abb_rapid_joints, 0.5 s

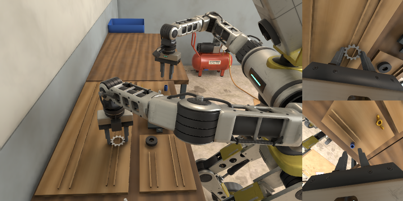R joints 121 68 -115 116 102 -89 -20, 381 -303 96, 0 0 -100, 90 -43 0, 32. L joints 98 10 -109 58 106 -80 -30, 560 68 29, 0 0 -100, -97 -26 0, 50. Torso joints 294. Base. Camera 428 584 554, 2 -82 -57, -100 -4 1
T_ROB_R: MoveAbsJ [120.7,68.3,-114.7,115.6,101.9,-89.2,-20.0], vmax, fine, tool0;
T_ROB_R: g_MoveTo 32.3;
T_ROB_L: MoveAbsJ [98.0,10.1,-108.7,57.7,105.9,-79.7,-30.0], vmax, fine, tool0;
T_ROB_L: g_MoveTo 50.4;
Set_torso [293.9];
Set_base [0.0,0.0,0.0];

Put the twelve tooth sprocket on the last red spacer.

T_ROB_R: MoveAbsJ [120.6,68.3,-114.7,115.7,101.8,-89.1,-20.0], vmax, fine, tool0;
T_ROB_L: MoveAbsJ [104.9,10.2,-107.0,61.0,109.6,-84.9,-27.2], vmax, fine, tool0;
T_ROB_L: g_MoveTo 40.8;
Set_torso [294.8];
